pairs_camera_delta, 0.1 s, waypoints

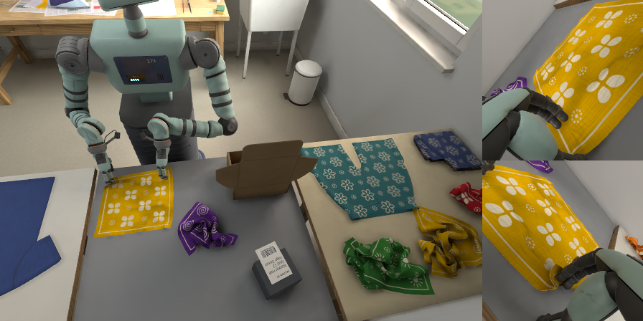R -528 61 1038, -6 59 80, 31 78 -55, 46, tips 13 10 105, 18 69 106, 3 68 105. L -324 45 1068, -6 59 80, -14 -80 58, 46, tips 13 -10 104, 17 -69 105, 3 -69 105. Base. Camera 1704, 6 -59 -80

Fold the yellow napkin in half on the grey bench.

R: position x=-2 y=-7 z=+6 rotation rx=+0.0 ry=-0.3 rz=+0.0 grip=-1 thumb thumb_x=+0 thumb_y=+0 thumb_z=+0 index index_x=+0 index_y=+0 index_z=+0 middle middle_x=+0 middle_y=+0 middle_z=+0 | L: position x=-2 y=-7 z=+6 rotation rx=+0.0 ry=+0.0 rz=+0.0 grip=-1 thumb thumb_x=+0 thumb_y=+0 thumb_z=+0 index index_x=+0 index_y=+1 index_z=+0 middle middle_x=+0 middle_y=+0 middle_z=+0 | base forward=+0 left=+0 turn_left=+0.0
